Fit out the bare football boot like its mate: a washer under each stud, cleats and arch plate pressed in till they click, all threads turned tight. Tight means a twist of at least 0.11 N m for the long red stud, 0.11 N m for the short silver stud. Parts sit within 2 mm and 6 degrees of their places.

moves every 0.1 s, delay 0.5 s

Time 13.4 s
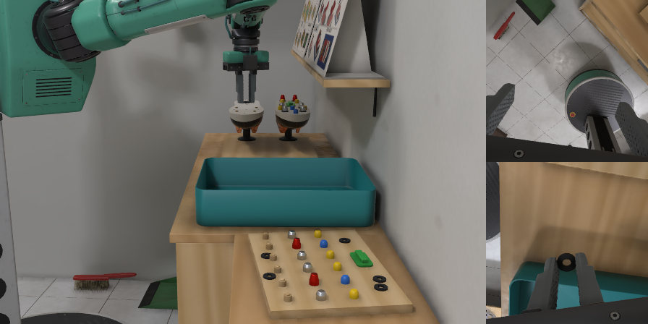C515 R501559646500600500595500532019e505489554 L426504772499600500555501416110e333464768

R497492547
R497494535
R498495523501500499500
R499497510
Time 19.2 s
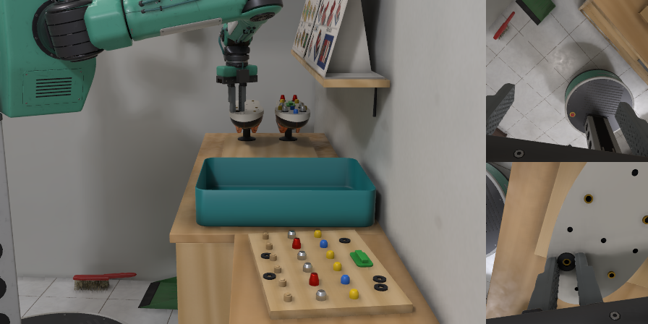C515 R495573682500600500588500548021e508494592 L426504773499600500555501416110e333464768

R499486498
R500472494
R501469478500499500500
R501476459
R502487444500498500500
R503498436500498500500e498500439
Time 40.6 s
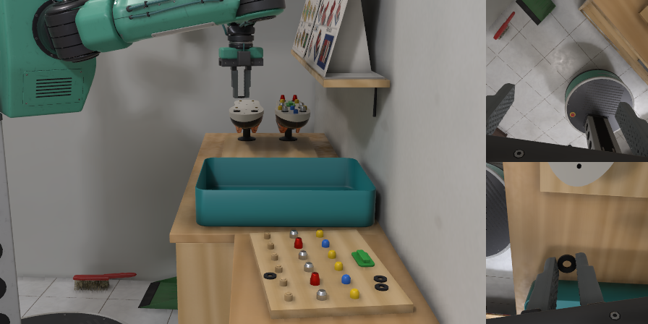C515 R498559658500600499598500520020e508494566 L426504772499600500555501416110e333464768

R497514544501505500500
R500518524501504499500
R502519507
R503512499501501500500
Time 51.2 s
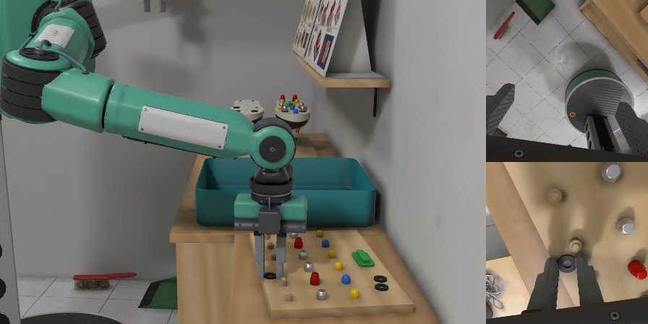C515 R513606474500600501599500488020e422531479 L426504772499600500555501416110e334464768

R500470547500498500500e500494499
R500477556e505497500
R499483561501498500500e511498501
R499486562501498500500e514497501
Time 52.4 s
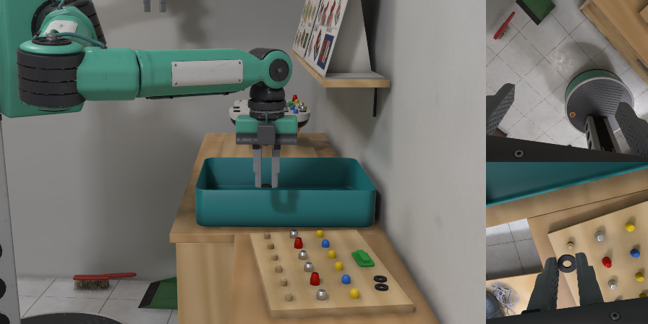C515 R512581528500600500600500495020e432525480 L426504772499600500555501416110e334464768

R499487562501498500500
R498488562500498500500
R499488562501498500500
R499488561501498500500
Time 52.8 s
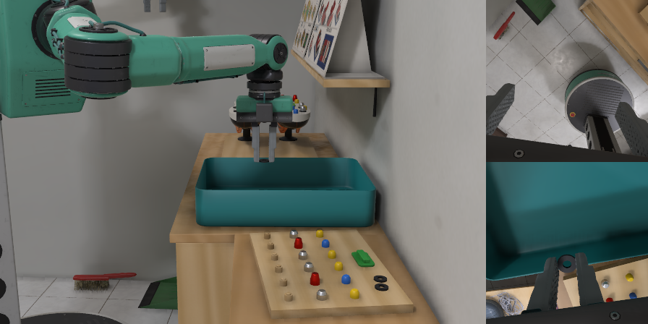C515 R512576555500600500600500498020e450521485 L426504772499600500555501416110e333464768

R499488561501498500500
R499489562501498500500
R498490562500498500500e541478553
R498491562500498500500
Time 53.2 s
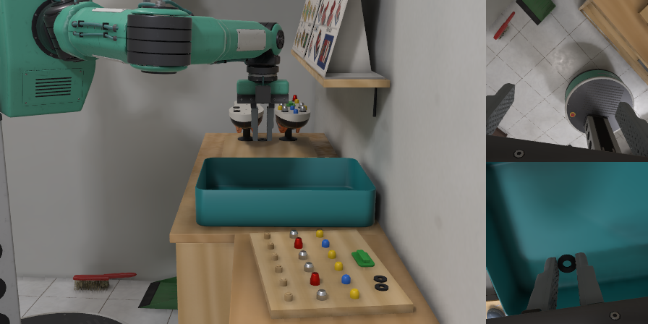C515 R511571583500600500600500501020e473512498 L426504772499600500555501416110e333464768

R499490562501498499500
R499492562501498500500
R499493561501498500500
R499494561500498500500e518488561
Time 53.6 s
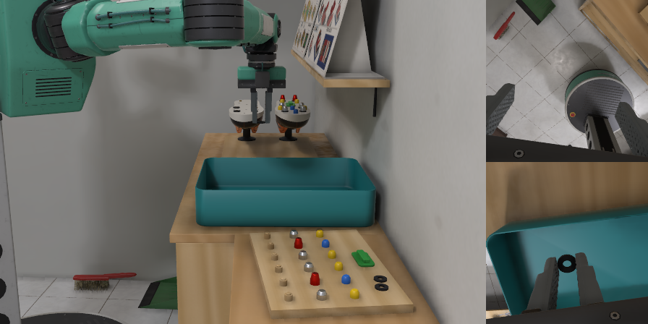C515 R511567611499600500600501504020e492503520 L426504772499600500555501416110e333464768

R498495562500498500500
R499495562501498499500
R499496562501497499500
R499496561
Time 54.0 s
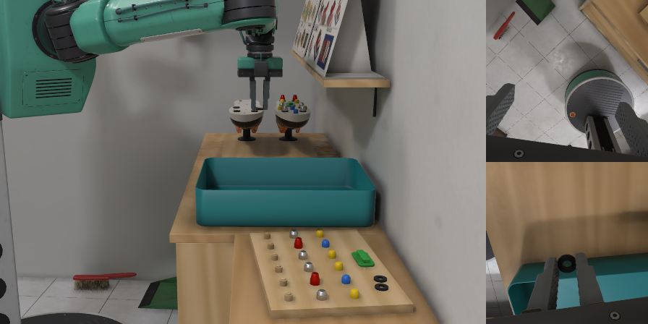C515 R511563638499600500600501507020e505497546 L426504772499600500555501416110e333464768

R500497561501498500500
R500498559501498500500e493501562
R500505552500498499500
R500511542501498499500
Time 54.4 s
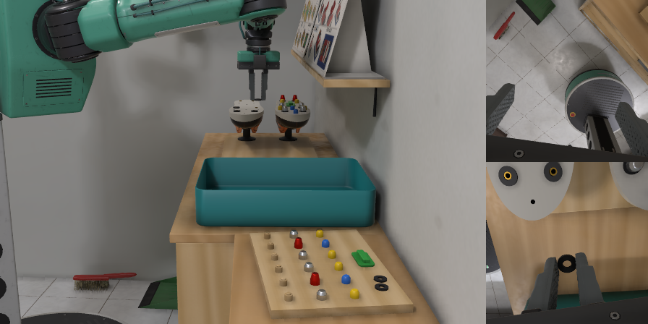C515 R510561667499600499599501510020e509494574 L426504773499600500555501416110e333464768

R500517523501498499500
R501518505
R502511497
hold
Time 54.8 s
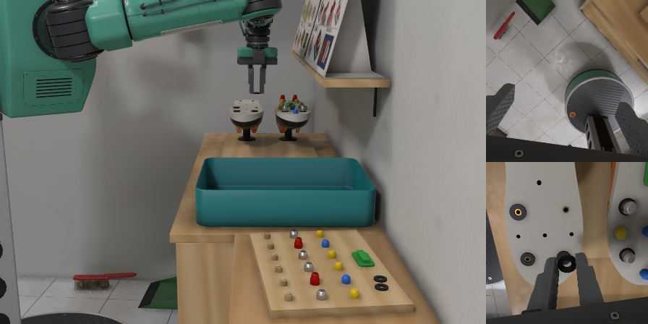C515 R509561693499600499599501513020e506495601 L426504773499600500555501416110e333464768

hold
R499500499
hold
hold
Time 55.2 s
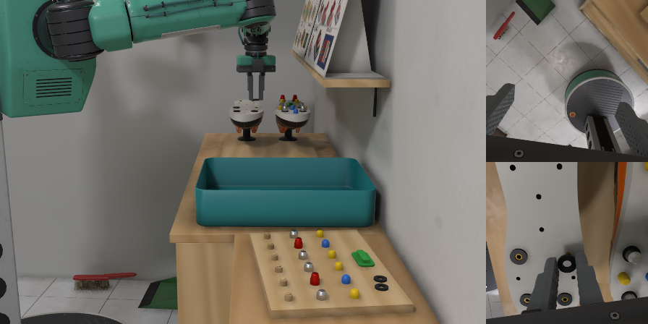C515 R509568700500600500599500515020e505499607 L426504772499600500555501416110e333464768

R501499497
hold
R500499497
R500499498
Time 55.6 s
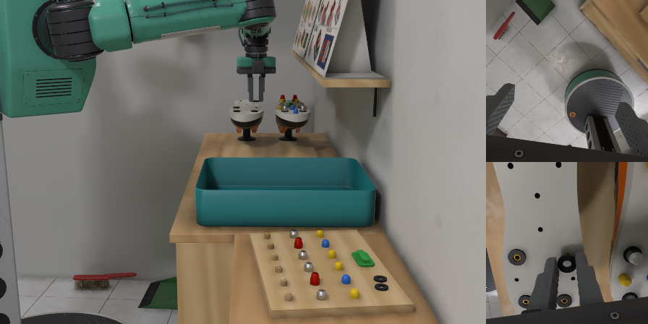C515 R509568700500600500599500515020e505499607 L426504773499600500555501416110e333464768

hold
hold
R499505499
R499511499
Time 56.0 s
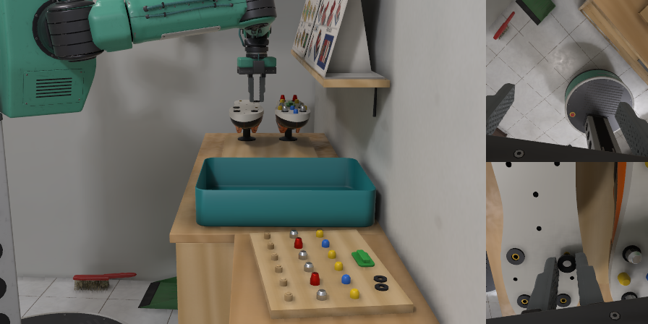C515 R510569699500600500599500515020e505499607 L426504773499600500555501416110e333464768

R500510499
R500506499500500500500
R499504499
R499503499
hold
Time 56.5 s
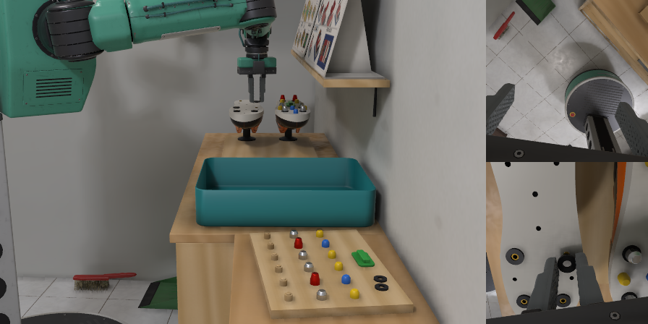C515 R510569699500600500599500515020e505500607 L426504773499600500555501416110e333464768

hold
hold
R498502499
hold
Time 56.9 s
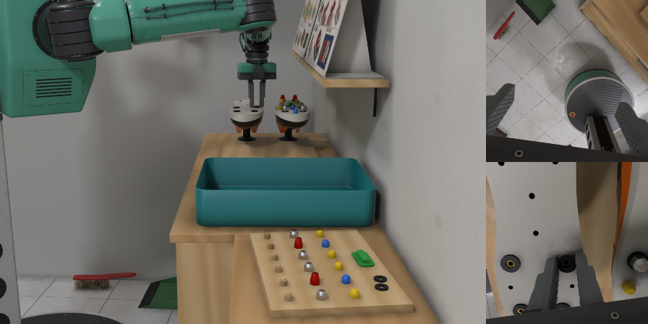C515 R510573699500600500599500515020e505502607 L426504773499600500555501416110e333464768

R499502500
R500500499
hold
R500500498
hold
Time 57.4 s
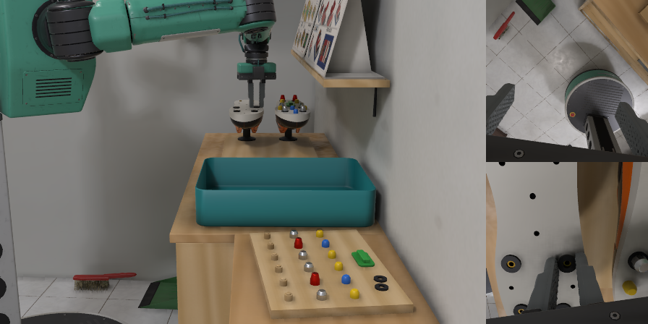C515 R509573700500600500599500515020e505502607 L426504773499600500555501416110e333464768

hold
R500500498500500500510
R500500498500500500509
hold
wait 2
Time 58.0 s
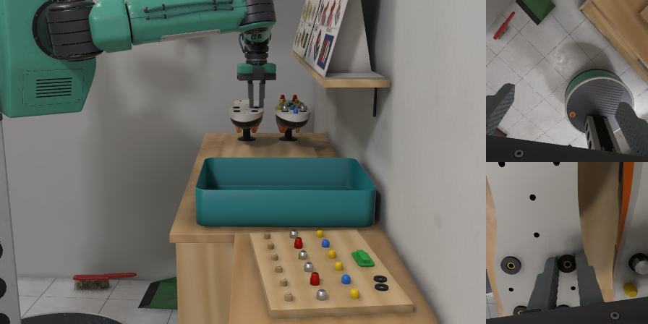C515 R509573700500600500599500515020e505502608 L426504773499600500555501416110e333464768

hold
R499486498
R499473495
R499469480501502500500
R498474461502504501500
R497483446504504501500
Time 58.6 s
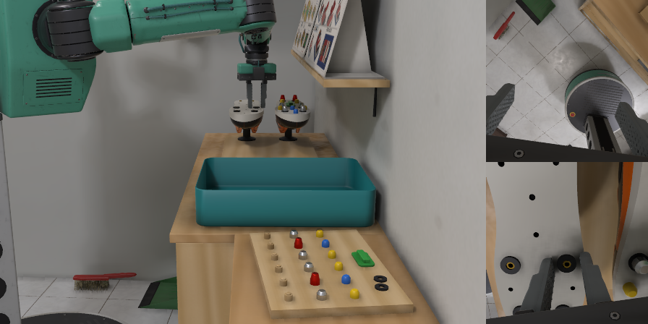C515 R510573700500600500599500515029e505502607 L426504773499600500555501416110e333464768

R497494438504505500500e507494436
R497501436504506500500
R496503437504506501500
R496504436503505501500
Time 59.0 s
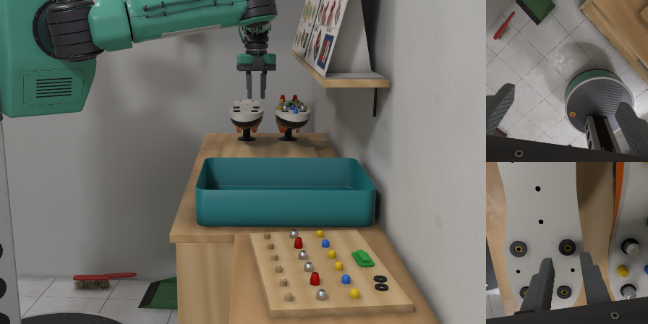C515 R509563694500600500599500513029e507496597 L426504773499600500555500416110e333464768

R496505436503505501500
R496505436503506500500e483509433
R496505436503506500500e477510433
R496505437504506500500e471514434
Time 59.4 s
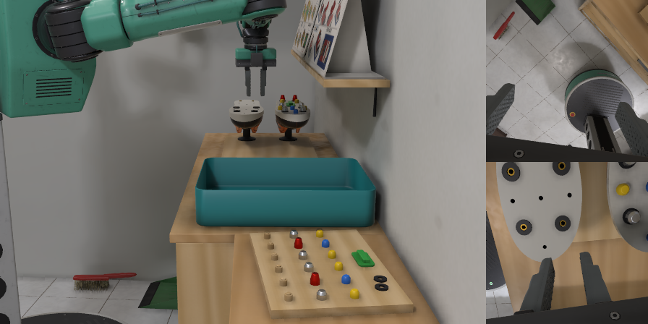C515 R508561667500600507600500505029e509495567 L426504772499600500555501416110e333464768

R497505436504506500500
R497504436503505500500
R496505437503505500500
R496505437503506500500
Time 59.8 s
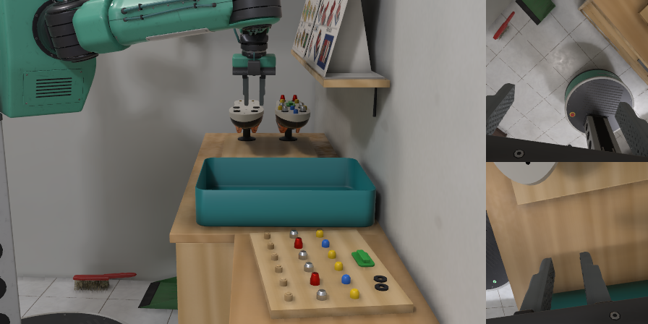C515 R507563639501599513600500496029e501500536 L426504772499600500555501416110e333464768

R496504437503506500500
R497504438503505499500
R498505438503505499500e437523465
R501506437503506499500e437525472
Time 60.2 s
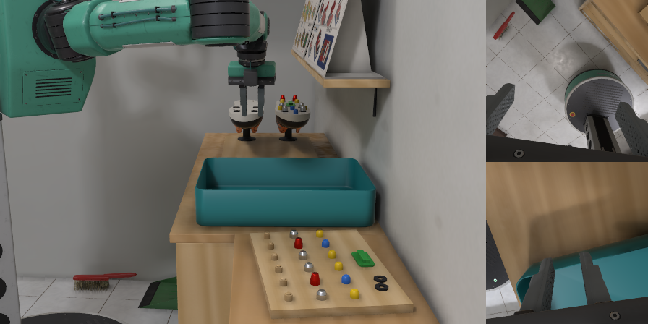C515 R506566615502598518599500489029e488506513 L426504772499600500555501416110e333464768

R504506438503506499500
R507507437503506499500
R510508438503506499500e458513492
R515508440502506499500e468512495
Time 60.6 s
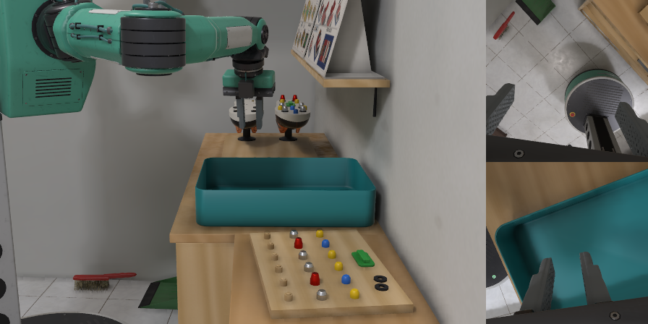C515 R505568583505597524598500479029e454519486 L426504772499600500555501416110e333464768

R519509441502506499500e479509498
R522510442503505499500e487505499
R525510443503505498500e495504500
R529510445503506498500e505503501
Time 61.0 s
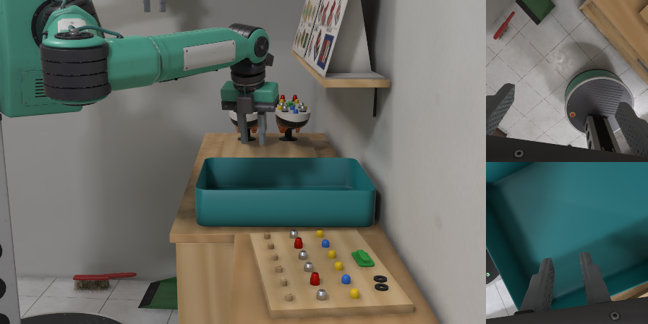C515 R508572556509595529596501471029e429526479 L426504772499600500555501416110e333464768

R532511447503506498500e513502502
R534512450503506498500e520500503
R536512450502506498500e525498504
R537511450502506498500e531498506
